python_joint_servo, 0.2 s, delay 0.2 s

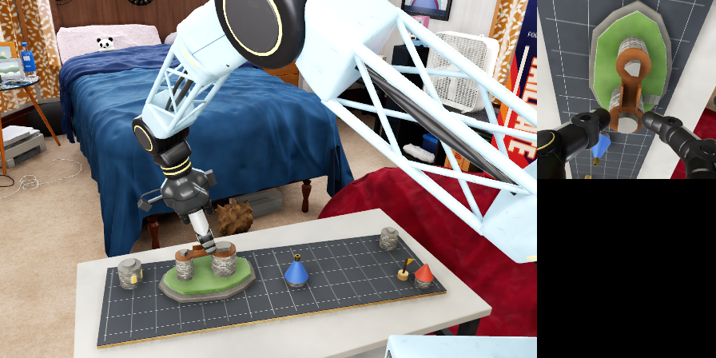R joints -61 54 -22 80 4 56 25, 610 519 136, 8 -26 -96, 95 32 -1, 35, tips 0 -31 176, 30 104 171, 0 28 178, -30 104 171. Torso joints 564. Camera -224 386 706, 89 -1 -45, 0 -100 2
arm.servo_j([-1.071, 0.940, -0.377, 1.397, 0.075, 0.983, 0.443])
arm.gripper.move(0.035)
arm.move_thumb(0.000, -0.031, 0.176)
arm.move_index(0.030, 0.104, 0.171)
arm.move_middle(0.000, 0.028, 0.178)
arm.move_ring(-0.030, 0.104, 0.171)
torso.move(0.564)

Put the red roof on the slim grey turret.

arm.servo_j([-0.927, 0.782, -0.273, 1.618, -0.017, 0.851, 0.024])
arm.gripper.move(0.058)
arm.move_thumb(0.000, -0.042, 0.176)
arm.move_index(0.030, 0.124, 0.158)
arm.move_middle(0.000, 0.040, 0.178)
arm.move_ring(-0.030, 0.124, 0.157)
